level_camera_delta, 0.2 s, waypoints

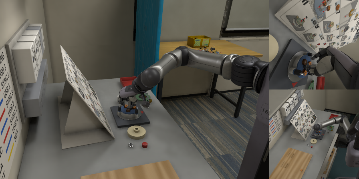R -11 474 832, 10 90 43, -97 0 24, 15, tips 13 20 104, 13 59 105, 5 37 62, -8 34 56. Base. Camera 546, 2 43 90, 100 -4 0

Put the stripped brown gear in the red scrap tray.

R500516501499499500499t500501500i500500500m501500500r500500500 B500500500
